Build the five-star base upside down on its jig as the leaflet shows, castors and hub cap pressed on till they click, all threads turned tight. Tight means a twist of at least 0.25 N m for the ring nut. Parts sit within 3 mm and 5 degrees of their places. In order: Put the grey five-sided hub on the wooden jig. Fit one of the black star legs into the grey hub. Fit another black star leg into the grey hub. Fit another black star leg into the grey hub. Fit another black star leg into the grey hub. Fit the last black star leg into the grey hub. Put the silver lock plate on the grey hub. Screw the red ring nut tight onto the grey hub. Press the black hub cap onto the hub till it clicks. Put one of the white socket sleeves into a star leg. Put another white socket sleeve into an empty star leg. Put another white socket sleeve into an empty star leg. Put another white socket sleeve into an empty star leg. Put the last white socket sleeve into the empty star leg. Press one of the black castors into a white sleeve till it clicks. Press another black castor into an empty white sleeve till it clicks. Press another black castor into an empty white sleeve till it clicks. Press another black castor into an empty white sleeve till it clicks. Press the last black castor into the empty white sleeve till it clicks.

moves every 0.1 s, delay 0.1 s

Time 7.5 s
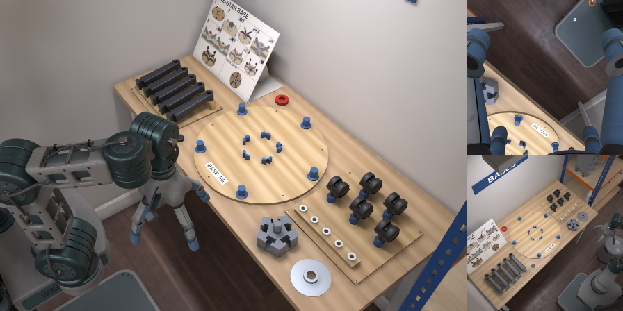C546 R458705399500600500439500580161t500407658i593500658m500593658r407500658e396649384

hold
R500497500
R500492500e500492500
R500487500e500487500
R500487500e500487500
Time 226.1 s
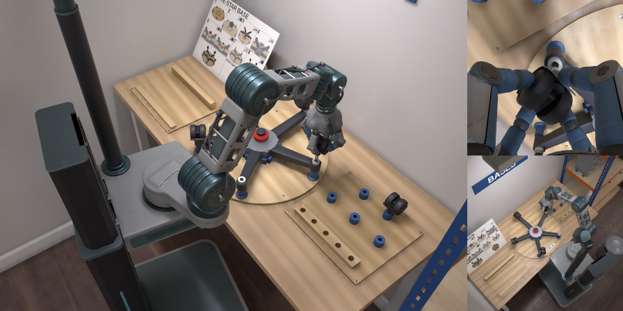C546 R561745497506599509420499560043t500469656i534500657m500531657r473500656e505654449

R500510500i463499481m503466482r529499485
R500512500i463499480m503466481r529499484
R500513500i463499480m504466481r529499484
R500513500i463499480m504466481r529499484
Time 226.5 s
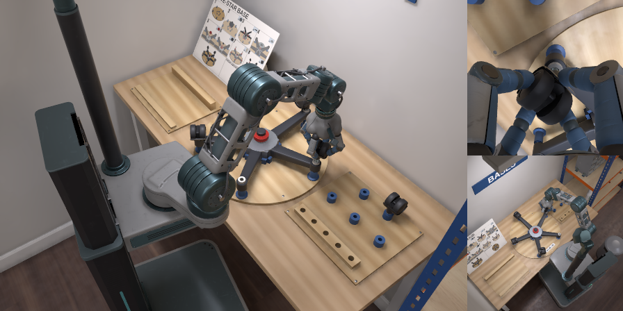C546 R561750496506600508420500560043t500469656i534500657m500531657r473500656e506655450

R500511500i463499481m504466482r529499485
R500513499i464499482m504466482r529499485
R500515499i465500482r532500482
R500516499
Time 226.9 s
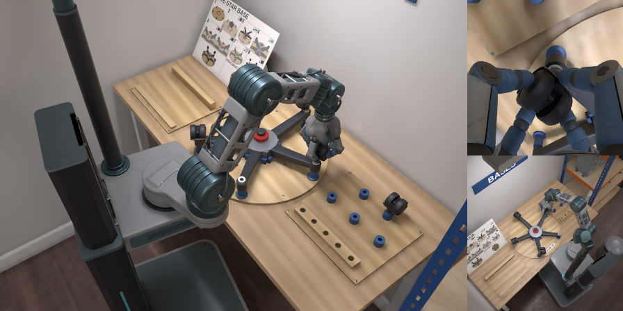C546 R561752497506599508420500560042t500469656i534500657m500531657r473500656e507656451

R500515499
R499510498
R499505497
R499500497
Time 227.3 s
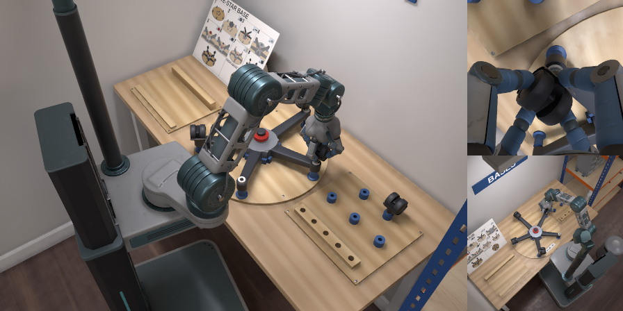C546 R561752497506599508420500560042t500469656i534500656m500531656r473500656e507656451

R499496497
R499495498
hold
hold
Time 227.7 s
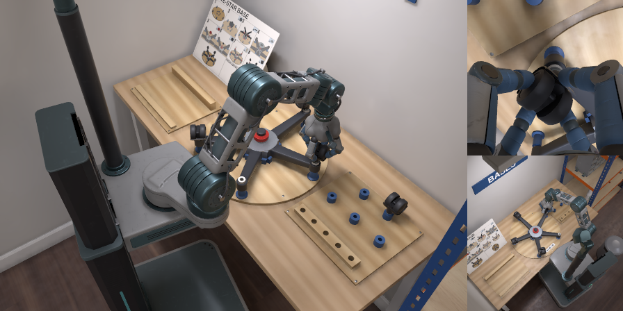C546 R561752496506600508420500560042t500469656i534500657m500531657r473500656e506655450

hold
Rt500512496i481500493m500482493r517500493
Rt500501500i499500500m500501500r500500499
Rt500498500i502500500m500502500r498500500
Rt500496500i504500500m500504500r496500500
R501499500t500490500i509500500m500510500r486500501
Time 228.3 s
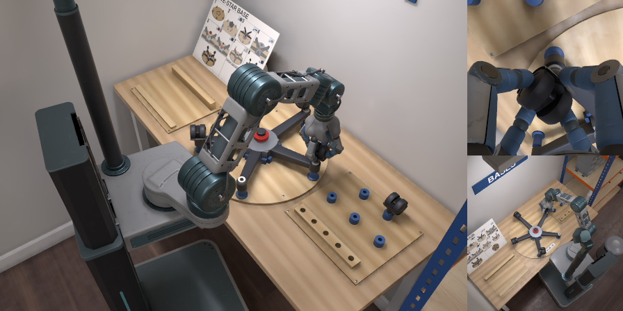C546 R561751496506600508420500560047t500468657i536500657m500533657r472500656e506655450

Rt500490500m500510500r484500500
Ri504500500m500507500r484500500
Rt500497501r488500500
R500495500498500502500r496500500
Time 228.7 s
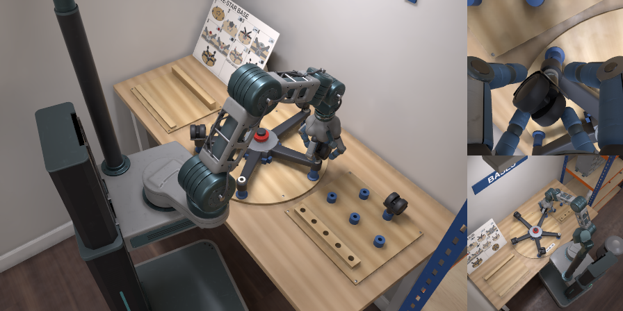C546 R561751496506600508420500560066t500457657i544500657m500543657r457500657e506655450

R500486501494500505500r502500500
R501472501493501505500r505500500
R502457500495502503500
R513455490498505501500
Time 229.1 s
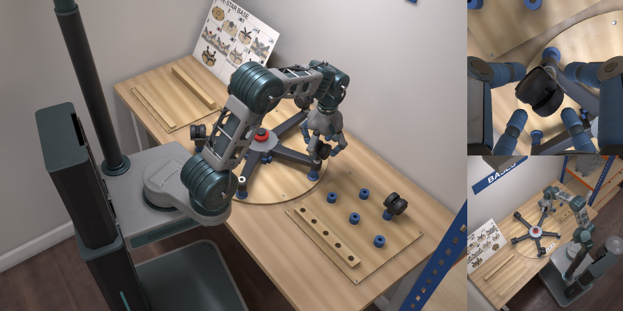C546 R561745496501600502420500560068t500456658i544500657m500543657r454500657e507655452

R532466476500509500500
R548486465500511500500e524512493
R554504460500509501500
R554517459500507500500
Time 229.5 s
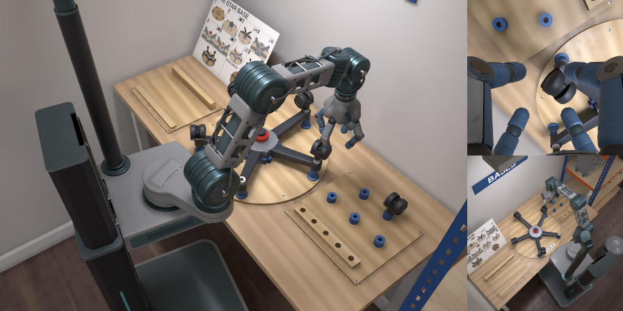C546 R573731488500600501427500568068t500456658i544500657m500543657r456500657e511655450

R554524460500506499500
R554527460499505499500
R554528460499505499500
R550528464500505499500
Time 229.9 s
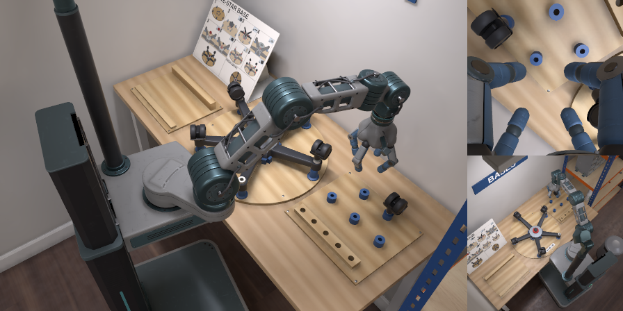C546 R595739470499600500433499575068t500456658i544500657m500543657r456500657e527666448

R543527468500506499500
R534524475500506499500
R522519485500505499500
R512512493
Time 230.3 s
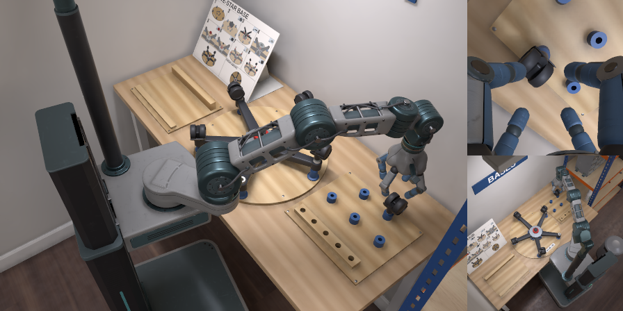C546 R613750457499600501440499580068t500456658i544500657m500543657r456500657e542680446

R505505497499502499500
R501502499499501499500
hold
hold
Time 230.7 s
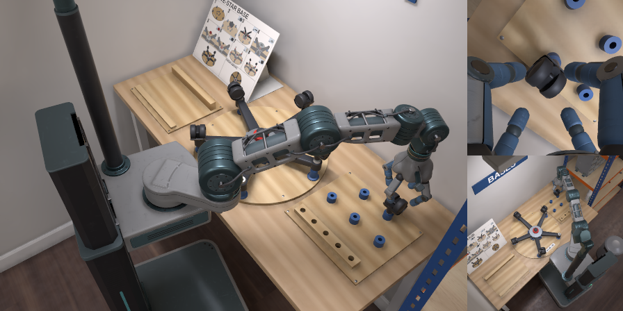C546 R616753455499600500442500582068t500456658i544500657m500543657r456500657e545684447

hold
R500509500
R499517500
R499523500
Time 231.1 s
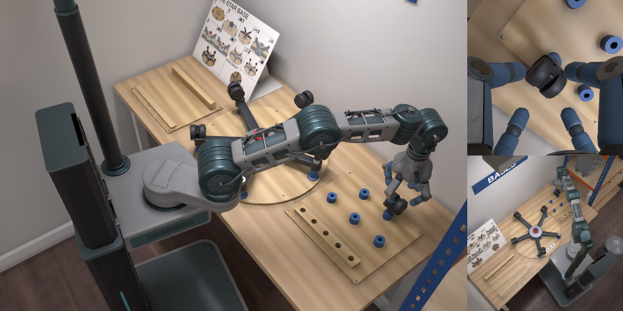C546 R616755455500600500442500581068t500456658i544500657m500543657r456500657e544684447

R500524501
R500523501e502511498
R500519501
R500510499
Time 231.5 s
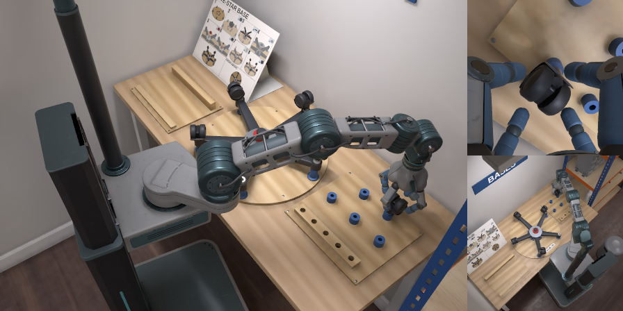C546 R616765455500600500442500581068t500456658i544500657m500543657r456500657e545687446

hold
hold
R500500500
Rt500506500i495500500m500495500r504500500
hold
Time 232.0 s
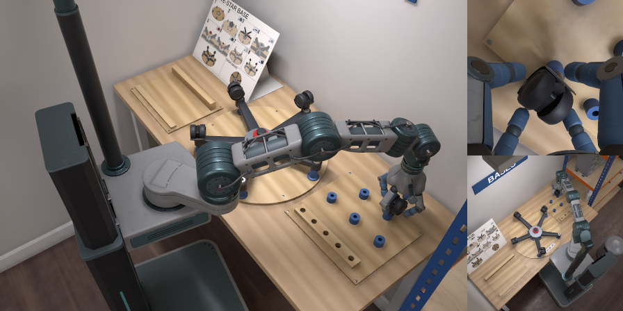C546 R616767455500600500442500581068t500456658i544500657m500543657r456500657e545689446

Rt500506499i495500500r504500500
Rt500506499i495500500m500495500r504500500
Rt500505500i495500500r504500500
Rt500504500i495500500m500495500r504500500
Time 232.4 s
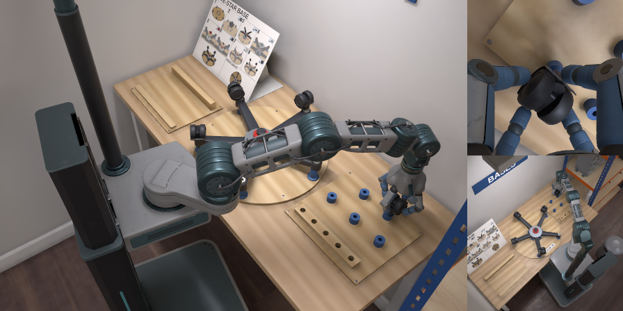C546 R616767455500600500442500581055t500464657i538500657m500538657r461500657e545689446

Rt500504500i500500501m500496500r504500500
Rt500505500i501500500m500496500r504500500
Rt500499500m500501500r504500500
Rt500499500r504500500
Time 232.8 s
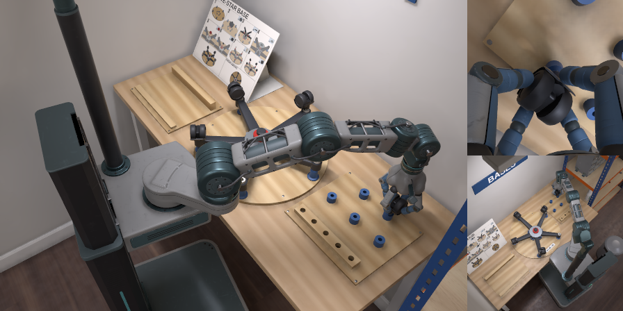C546 R616767455500600500442500581047t500468658i537500658m500534658r466500657e545689446

Rr504500501
Rt500501500i498500500m500499500r501500500
Rt500510497i485500495m500485495r513500495
Rt500518492i471500488m500472488r526500487
R500498500t500524489i464500482m500465482r534500481
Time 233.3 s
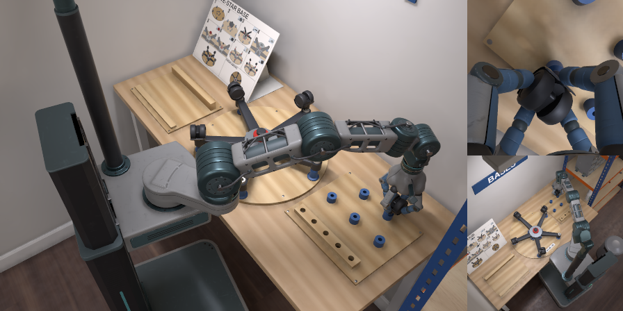C546 R616767455500600500442500581044t500469657i535500657m500532657r470500657e545689446

R500490500t500523489r531500483
R499480500500501500500r529500484
R494466501500506500500
R486457502500512500500
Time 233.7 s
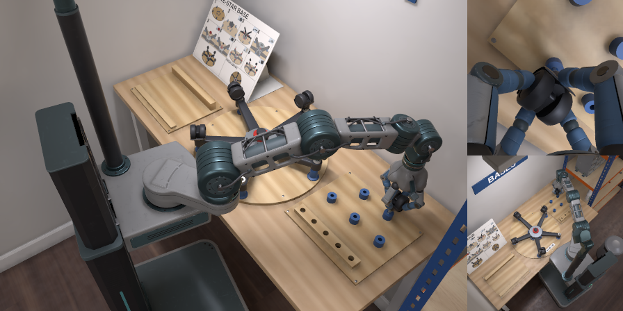C546 R615762455500600500443500582043t500470657i534500657m500531657r473500656e545687446

R468458505500516500500
R450466507500518501500
R438476509500517501500
R434485510501514501500e447461485
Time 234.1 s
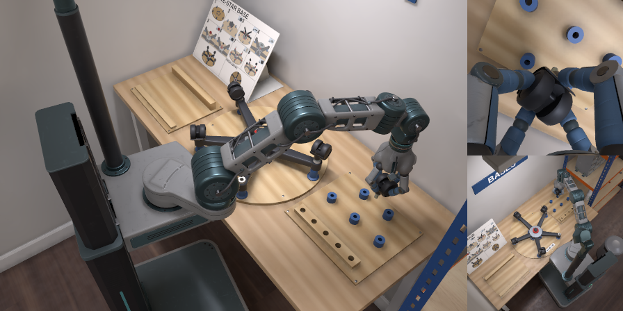C546 R600746457501600500464500593043t500470657i534500657m500531657r473500656e533670444

R433492510501512501500
R432495509500512501500
R432498511500513501500r528500485
R432499511501514501500
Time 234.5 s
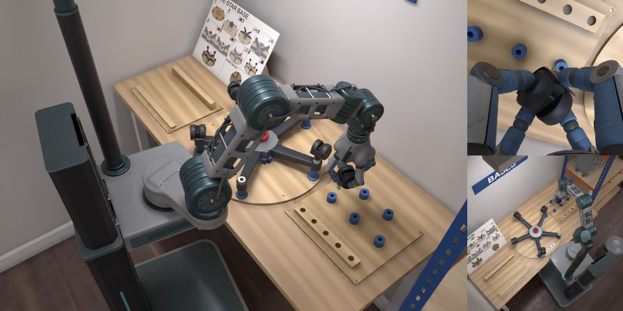C546 R572742462501600500482501598043t500470657i534500657m500531657r473500656e510655439

R432499510501514502500
R432498510500513502500
R432499511500512502500
R432499511500510501500
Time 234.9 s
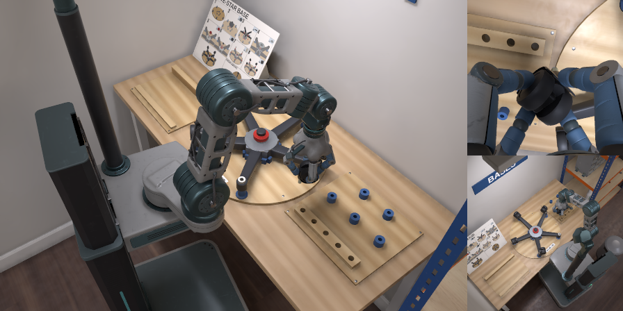C546 R544742466501600500502500600043t500470657i534500657m500531657r473500656e489647433

R432500511500510501500
R433501511500510500500
R439503510500511498500
R449504508499512495500e486501478
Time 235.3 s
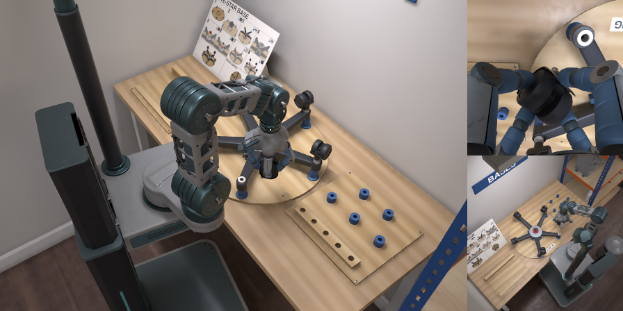C546 R516742470503600499517500599043t500470657i534500657m500531657r473500656e473644424

R465506506499511495500i465499482m501467482r527499486
R479506503499509497500
R491504502
hold
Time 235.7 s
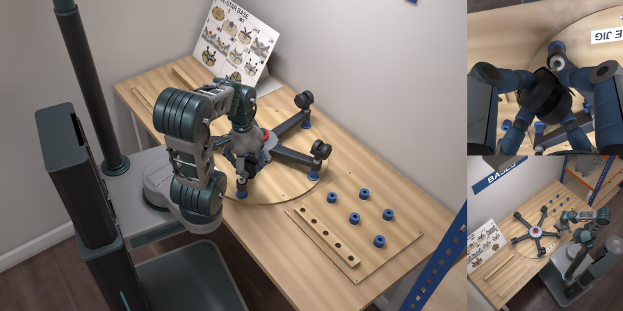C546 R503744472510599497532500595043t500470657i534500657m500531657r473500656e469644417

R499500500500500501500
hold
R501501500
R500504501501499501500i465499482m501467482r527499486
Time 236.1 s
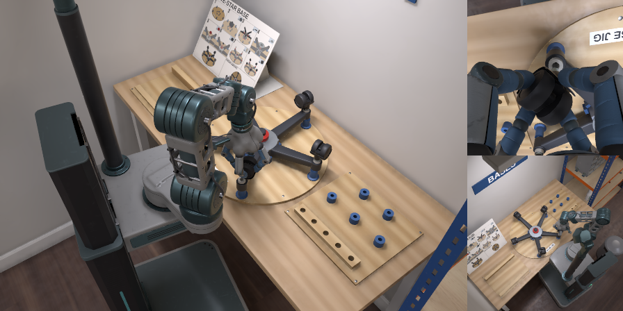C546 R503745472509600497532500595043t500470657i534500657m500531657r473500656e469644418

R498507501501499502500i465499482m501467482r527499487
R498510500i465499482m501467482r527499487
R499511500i465499482m501467482r527499487
R500512500i465499482m501467482r527499487e499499510
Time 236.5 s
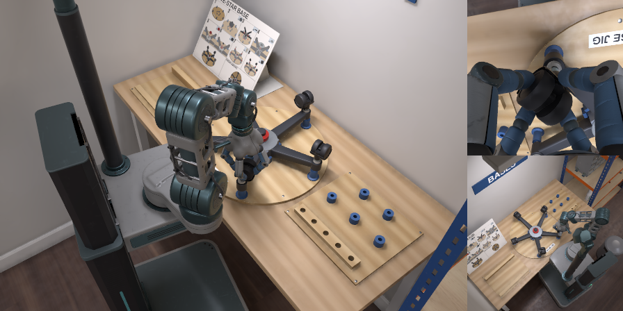C546 R502748473507600498531500595043t500470657i534500657m500531657r473500656e470644419

R500513500i465499482m501466482r527499487e499500511
R499513500i465499482m501466482r527499487e500500510
R500511500t500523489i465499482m502466482r527499487e501501508
R500513500t500522489i466500483m500467482r530500483e502501509
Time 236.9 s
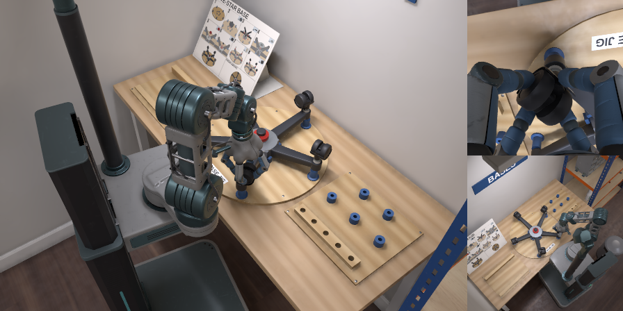C546 R502752473508600498531500595042t500470657i534500657m500531657r473500656e470644423

R500517500e503502511
hold
hold
R500511499
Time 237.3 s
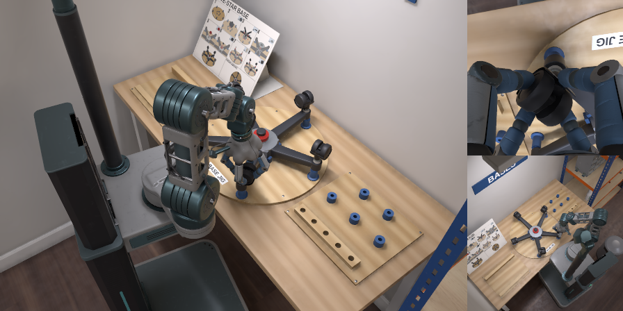C546 R502753473509600498531499595042t500470656i534500656m500531656r473500655e469644424

R499505499
R499500500
R499497500
R500496500
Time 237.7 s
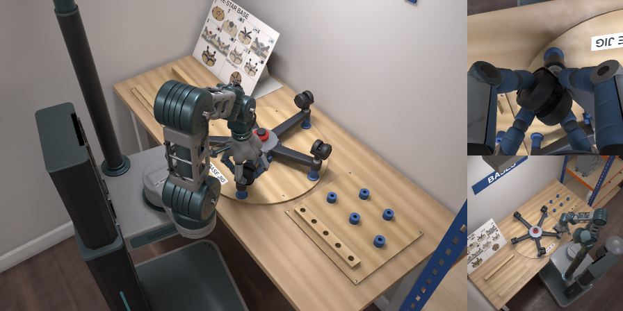C546 R502752473508600498531500595042t500470656i534500656m500531656r473500655e469644423

hold
R500498499
hold
Rt500517493i473500488m500474488r523500489
Rt500506498i491500497m500491497r508500497
Rt500499500i501500500m500501500r499500500
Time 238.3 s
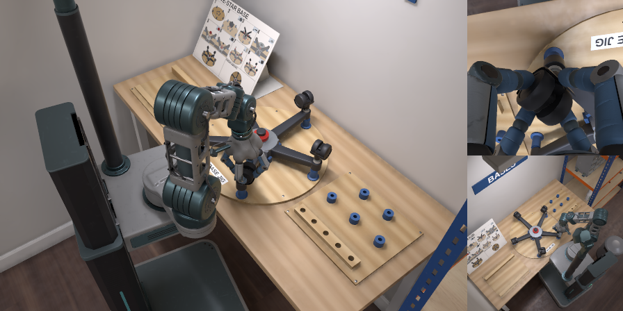C546 R502752473508600498531500595043t500470656i534500657m500531657r473500655e469644423

Rt500497500i503500500m500503500r497500500
Rt500495500i504500500m500504500r495500500
Rt500482501i517500500m500518500r478500501
Rt500479501i517500500m500520500r471500501
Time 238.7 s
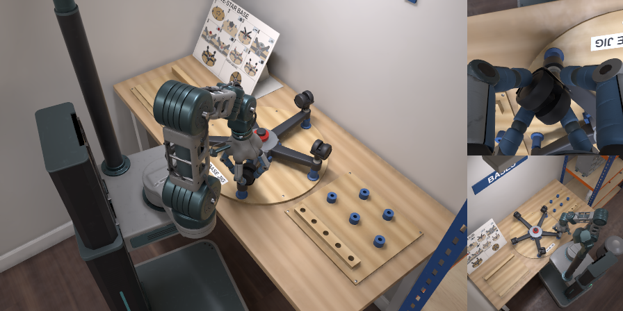C546 R502751472507600498531500595052t500464656i539500657m500536657r468500656e469644423

Rt500485501i513500500r471500500
Rr483500500
Rt500498500m500503500r498500500
R500499500r506500501
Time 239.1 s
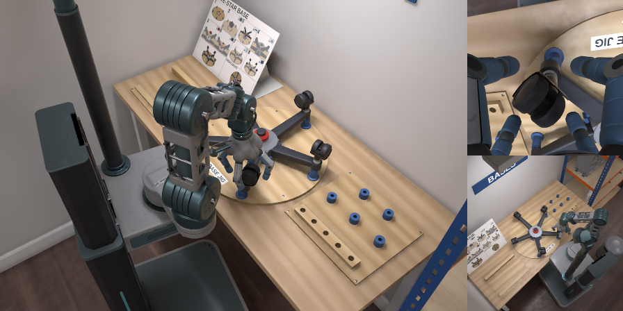C546 R502751473507600498531500595089t500446658i554500657m500554657r439500657e469644422

R500491500
R500480500500500501500
R500466500501500503500
R501456500501500504500
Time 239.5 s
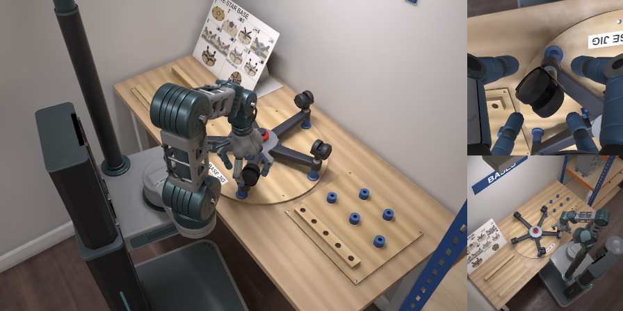C546 R502745472506600498531500595090t500445657i554500657m500554657r445500657e468644420

R501451500501500503500
R500453501501500503500
R500463500500500503500
R501476500
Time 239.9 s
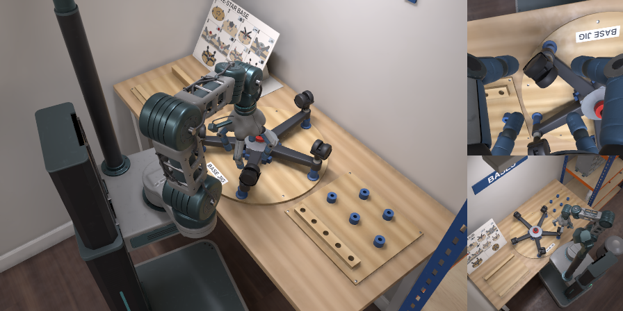C546 R502726473502600500531499595090t500445657i554500657m500554657r445500658e463645413

R501489500500500501500
hold
hold
R500500500
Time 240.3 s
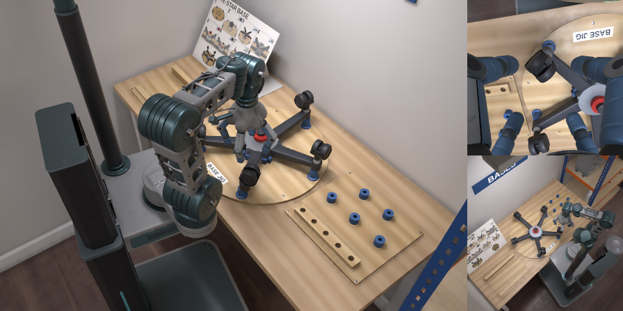C546 R502721473500600500531500595090t500445657i554500657m500554657r445500658e463645412

R500501501
R499508502
R498518503
R498531503e502498510
R498543502
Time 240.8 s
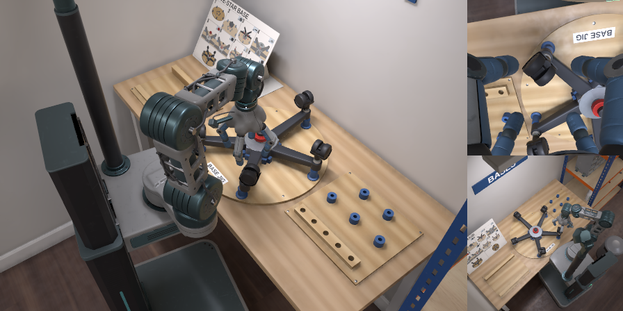C546 R502727473500600500531500595090t500445657i554500657m500554657r445500658e464645413

R498547500
R499545500
R500534500
R499522500
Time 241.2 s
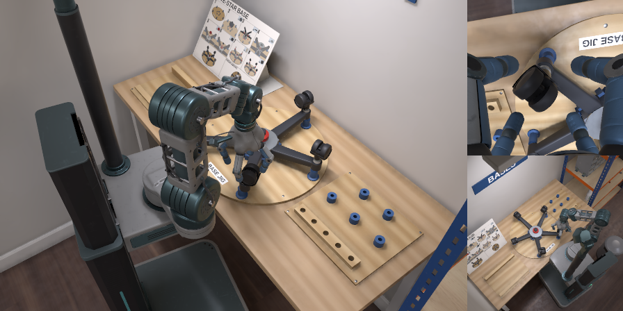C546 R501746474500600500531500595090t500445657i554500657m500554657r445500658e467644420

R498511500
R496503500
R495500501
R494500501
